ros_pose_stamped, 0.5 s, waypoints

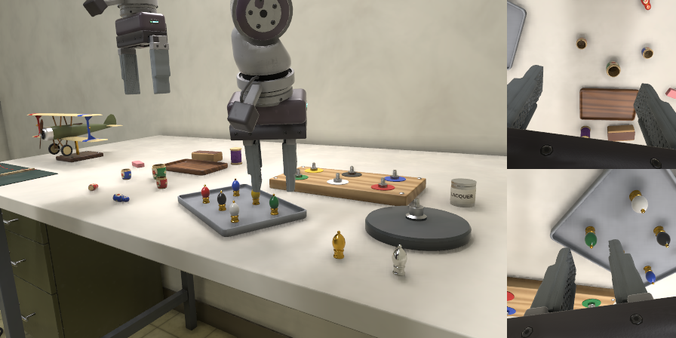R 494 -67 55, 25 18 -95, -59 81 0, 36. L 485 234 189, 0 0 -100, 0 100 0, 94. Camera 103 -427 188, 68 70 -21, 71 -71 -4
right_pose: {position: {x: 0.4940, y: -0.0668, z: 0.0552}, orientation: {x: -0.308, y: 0.939, z: 0.047, w: 0.148}}
right_gripper: {position: 0.0361}
left_pose: {position: {x: 0.4847, y: 0.2341, z: 0.1886}, orientation: {x: 0.000, y: -1.000, z: 0.000, w: 0.001}}
left_gripper: {position: 0.0940}

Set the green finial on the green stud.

right_pose: {position: {x: 0.4936, y: -0.0639, z: 0.0536}, orientation: {x: -0.614, y: 0.783, z: -0.060, w: 0.081}}
left_pose: {position: {x: 0.4849, y: 0.2343, z: 0.1883}, orientation: {x: 0.000, y: -1.000, z: 0.000, w: 0.001}}
